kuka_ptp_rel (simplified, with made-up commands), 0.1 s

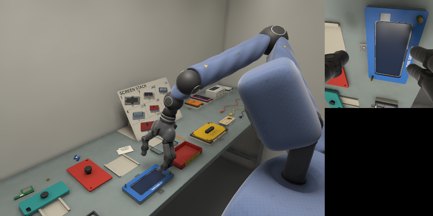R joints 135 30 -111 131 -49 21 4, 548 34 95, 9 31 -95, -96 -23 -16, 92, tips 0 -58 177, 15 57 178, -15 57 178. Torso joints 459. Base. Camera -87 397 632, 78 -50 -39, -54 -84 -1

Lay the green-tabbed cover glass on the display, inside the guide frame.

PTP_REL {A1 0.65, A2 3.08, A3 -2.27, A4 1.28, A5 3.73, A6 -2.97, A7 -1.72}
